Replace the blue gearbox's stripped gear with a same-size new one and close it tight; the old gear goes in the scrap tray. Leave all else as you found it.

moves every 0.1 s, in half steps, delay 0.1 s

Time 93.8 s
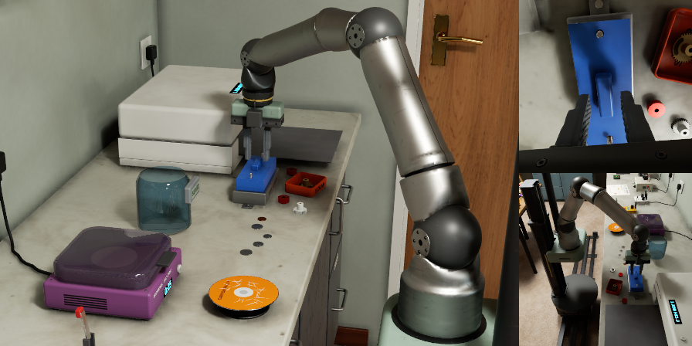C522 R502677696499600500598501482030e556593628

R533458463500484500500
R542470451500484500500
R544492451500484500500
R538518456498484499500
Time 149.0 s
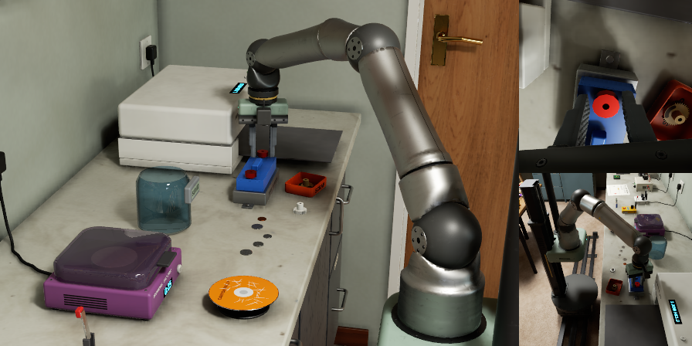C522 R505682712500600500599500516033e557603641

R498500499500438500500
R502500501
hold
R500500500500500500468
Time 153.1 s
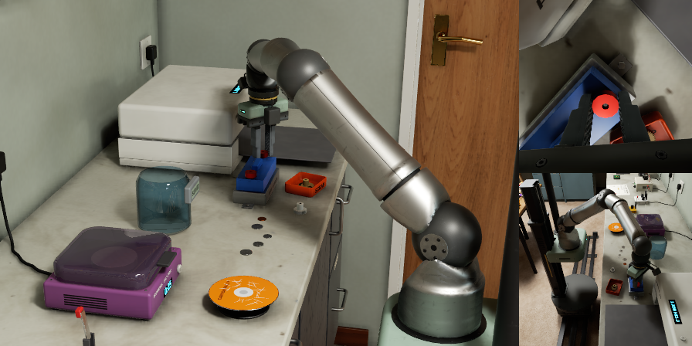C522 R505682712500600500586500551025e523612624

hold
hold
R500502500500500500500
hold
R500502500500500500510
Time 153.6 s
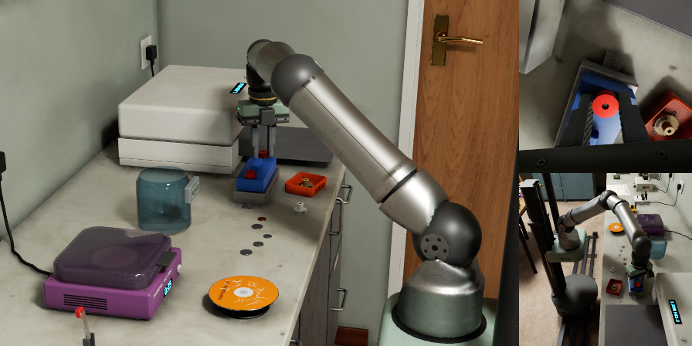C522 R505682712500600500597500526025e521614624

R500502500500500500508
hold
hold
R500498500500492500500
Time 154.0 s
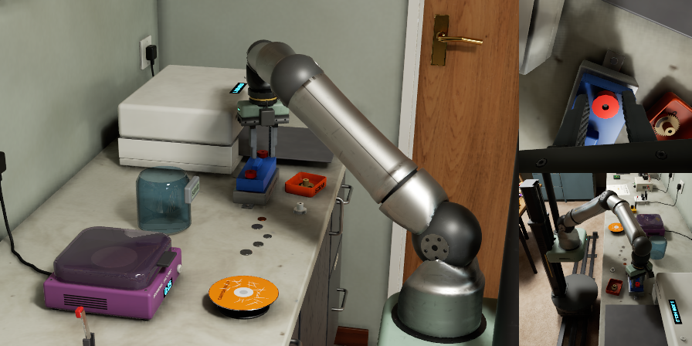C522 R505683712500600500597500525033e521614624

R500498500500454500500
R500500500500414500500
R500500500500396500500
R500500500500394500500
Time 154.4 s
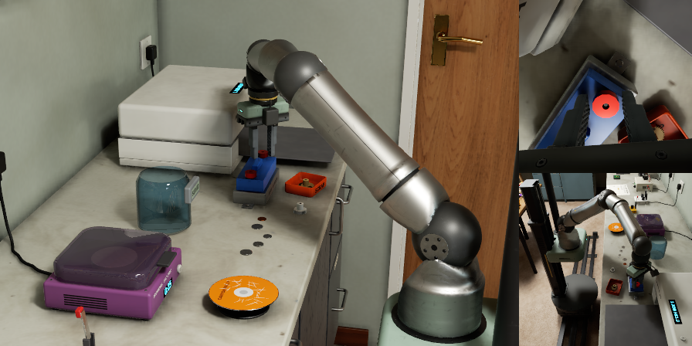C522 R505682712500600500582500557033e523612624

R500500500500394500500
R499500502500394500500
R500498500500394500500
R502500501500394500500
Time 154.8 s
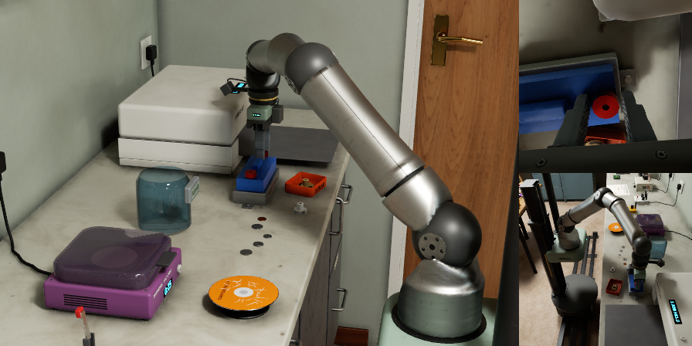C522 R505682712500600500514500599033e528608626

R500500500500394500500
R500500500500394500500
R500500500500394500500
R500500500500394500500
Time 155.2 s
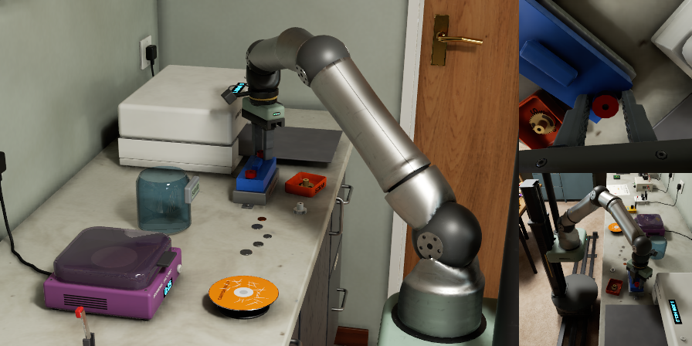C522 R505682712500600500437500578033e533605628

R500500500500394500500
R500500500498394499500
R500500500500394500500
R500500500500394500500
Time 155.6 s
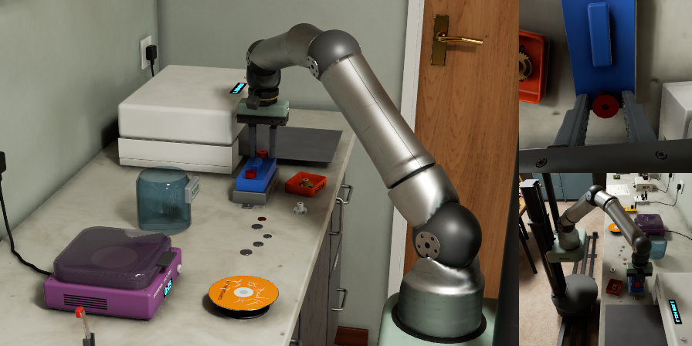C522 R505682712500600500400500507033e538604630

R500498500500396500500
R500500500500396500500
R502500501500394500500
R500500500500394500500e515500507
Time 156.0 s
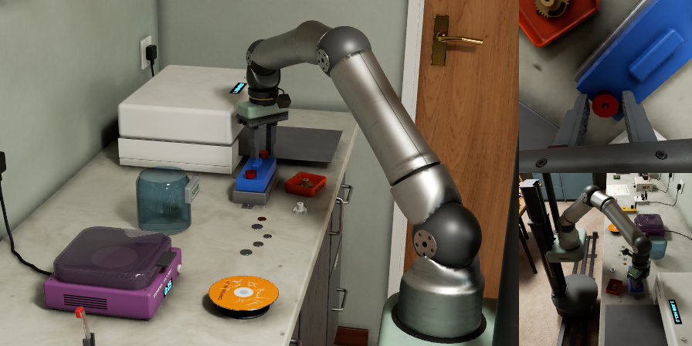C522 R505682712500600500426500432033e543602633

R500500500500394500500
R501500498500394500500
R500500500500394500500
R500500500500394500500
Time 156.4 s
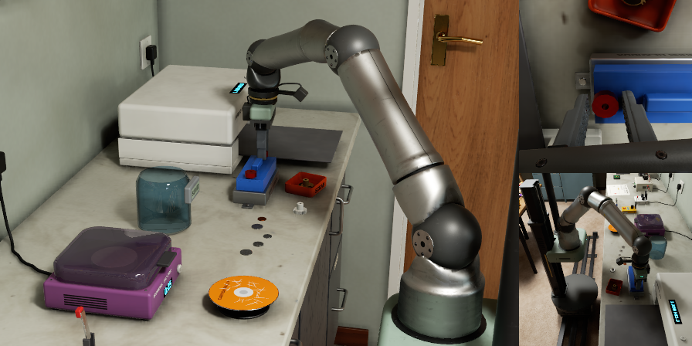C522 R505682712500600500499500400033e547602635

R500500500500394500500
R500500500500394500500
R500500500500394500500
R500500500500394500500
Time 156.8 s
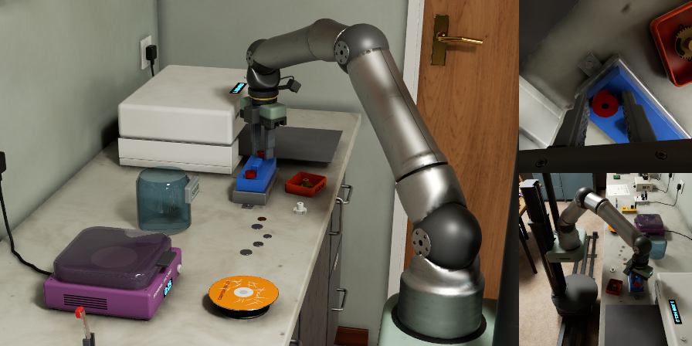C522 R505682712500600500573500432033e552602638

R500500500500394500500
R500500500500394500500
R500500500500394500500
R500500500500402500500
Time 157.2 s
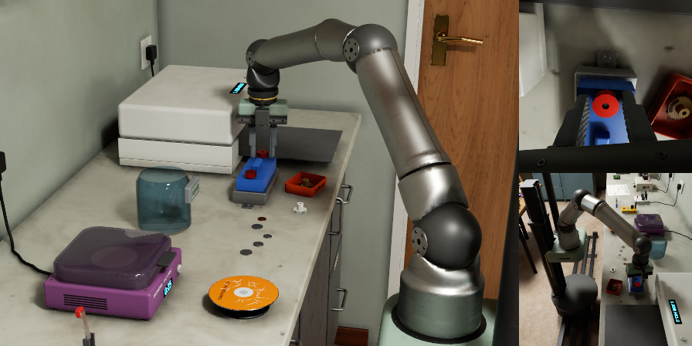C522 R505682712500600500600500507033e556603640

R500502500500440500500
hold
R498500499499498502500
R500500500499500502467
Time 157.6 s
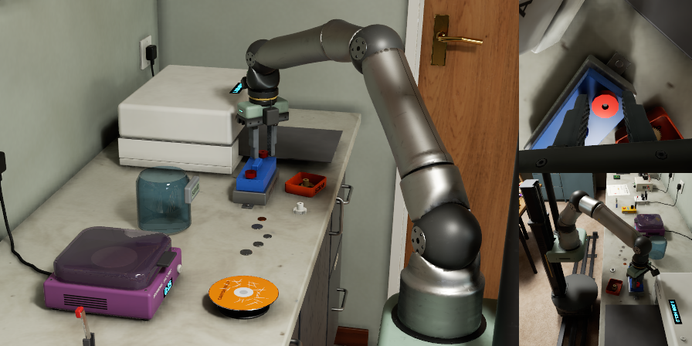C522 R505682712500600500586499552033e558603642

R500500500
hold
hold
R500500500500508500500
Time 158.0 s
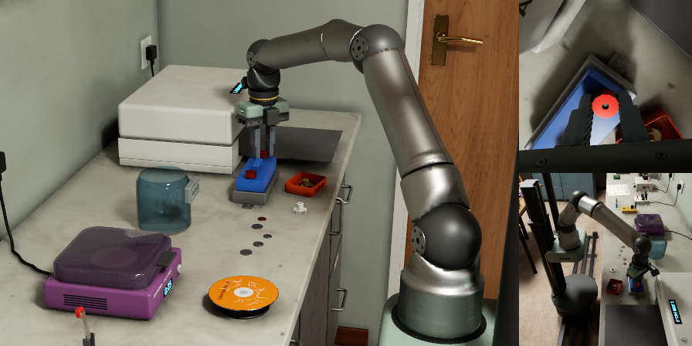C522 R505682712500600500586500552025e559603642

R500500500500546500500
R500500500500586500500
R500500500500602500500
R500500500500606500500
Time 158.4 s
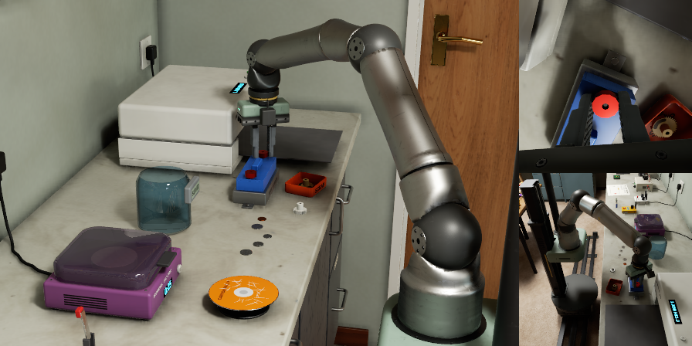C522 R505682712500600500598500520025e557603641

R500500500500606500500
R500500500500606500500
R500500500500606500500
R500500500500606500500
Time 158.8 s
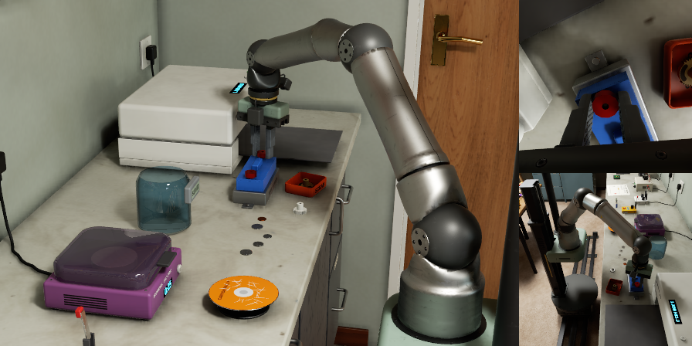C522 R505682712500600500581500442025e552602638

R500500500500606500500
R500500500500606500500
R500500500500606500500
R500500500500606500500
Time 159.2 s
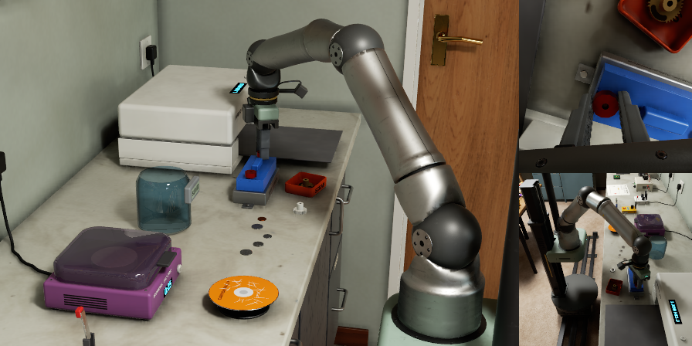C522 R505682712500600500513500401025e548602635

R500500500500606500500
R500500500500606500500
R500500500500606500500
R500500500500606500500
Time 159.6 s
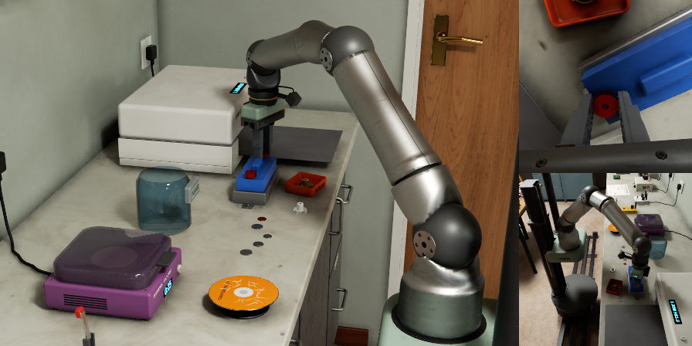C522 R505682712500600501436500423025e543602633

R500500500500606500500
R500500500500606500500
R500500500500606500500
R500500500500606500500
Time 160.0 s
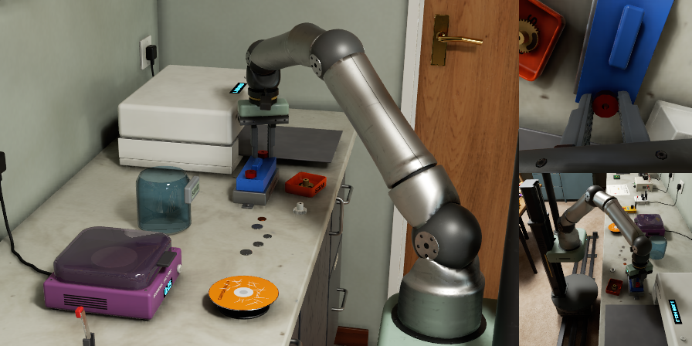C522 R505682712500600500400500494025e539604630

R500500500500606500500
R500500500500606500500
R500500500500606500500
R500500500500606500500
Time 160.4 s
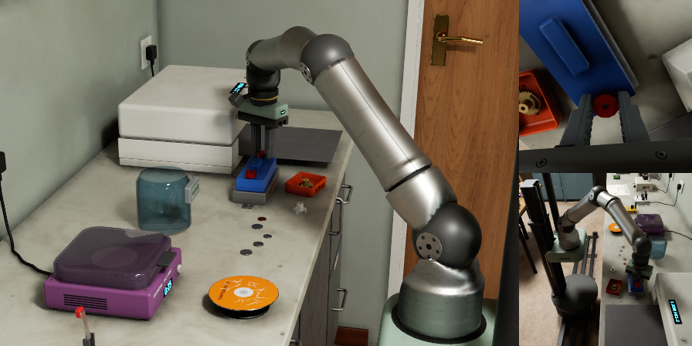C522 R505682712500600500428500569025e534606628

R500500500500606500500
R500500500500606500500
R500500500500606500500
R500500500500606500500e472516489
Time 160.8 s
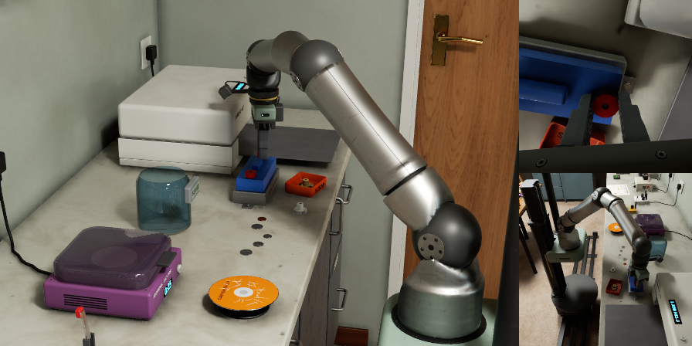C522 R505682712500600500501500600025e529608626

R500500500500606500500
R500500500501606498500
R500502500500608500500
R500502500500600500500
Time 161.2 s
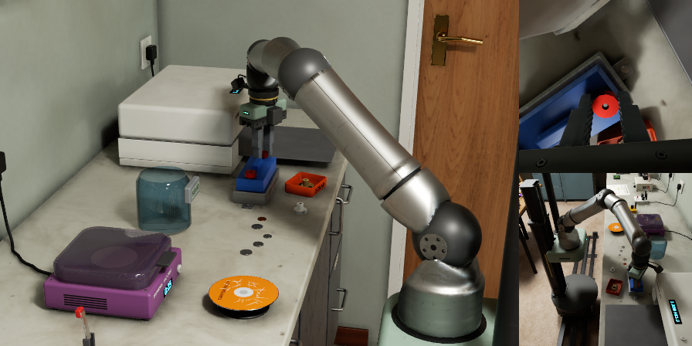C522 R505682712500600500573500568026e524611625

R500502500500562500500
R500502500500522500500
hold
hold
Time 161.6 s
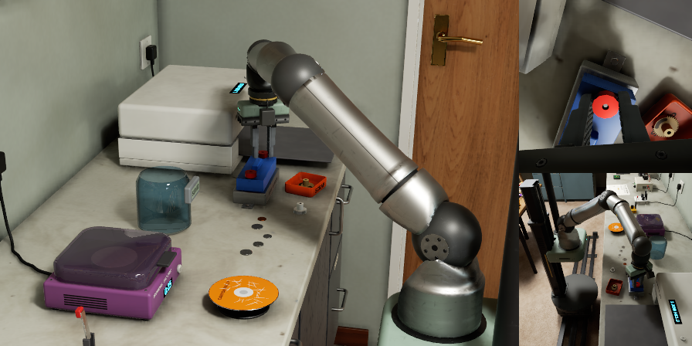C522 R505682712500600500596500527025e521613624

R500500500500502500512
hold
hold
hold
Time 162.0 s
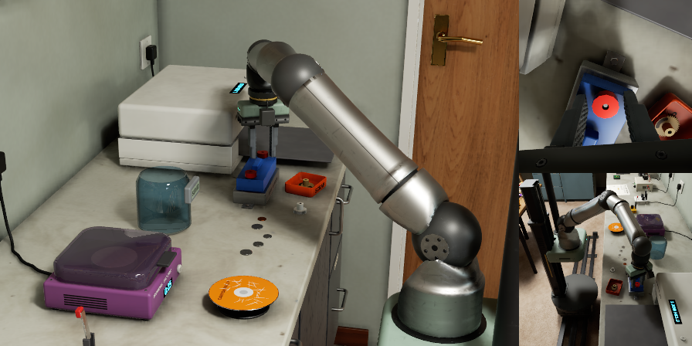C522 R505683712499600500597500526037e521613624

hold
hold
R500484500
R501466498
R506454494
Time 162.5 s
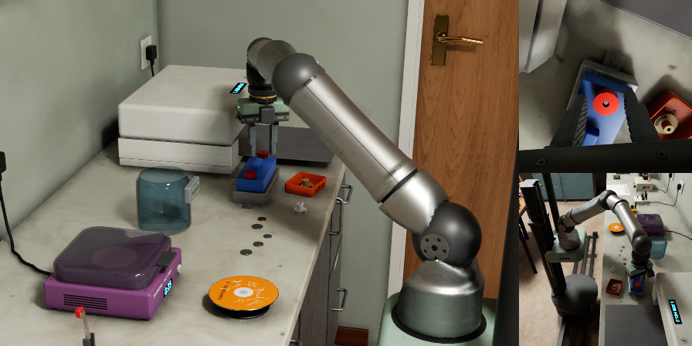C522 R505680712500600500597500526037e522613624

R511450485
R519444468
R529442457
R531450458
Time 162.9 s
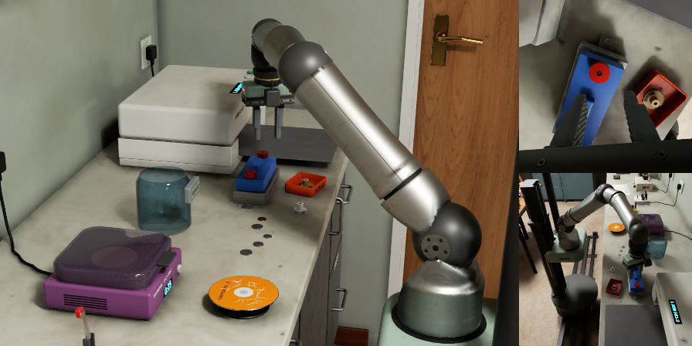C522 R509668707499600500597501526037e524607619

R527462465
R516480478
R504494493
hold
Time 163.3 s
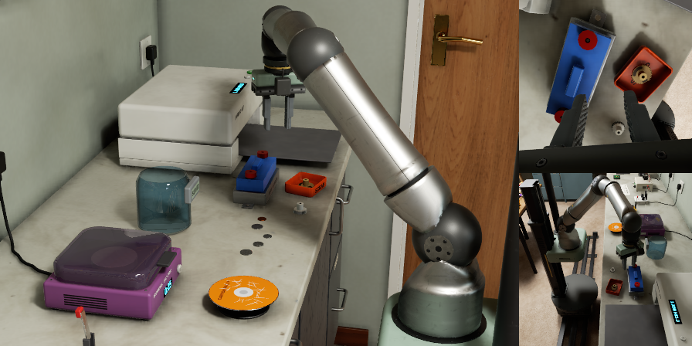C522 R513661701499600500597501526037e528599611

hold
hold
hold
hold
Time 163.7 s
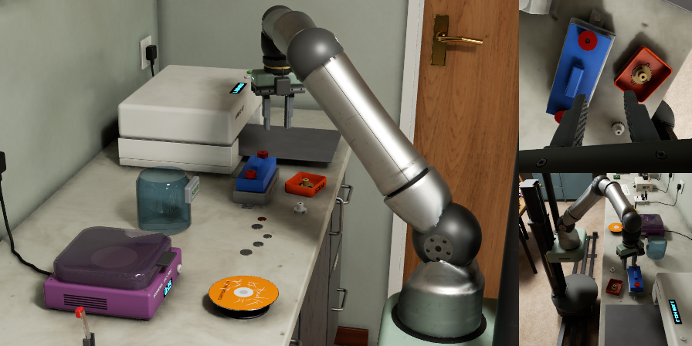C522 R513661701500600500597500526037e528599611

hold
hold
hold
hold
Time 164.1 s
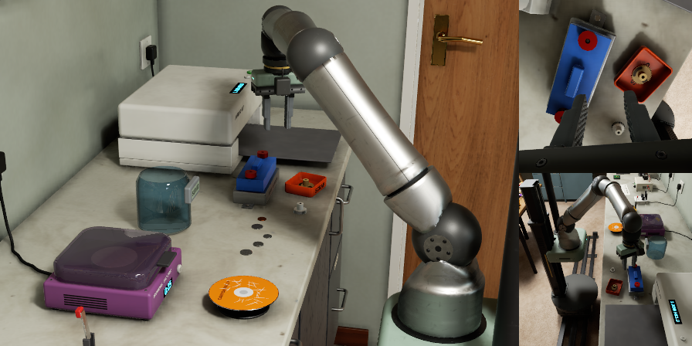C522 R513661701500600500597500526037e528599611

done
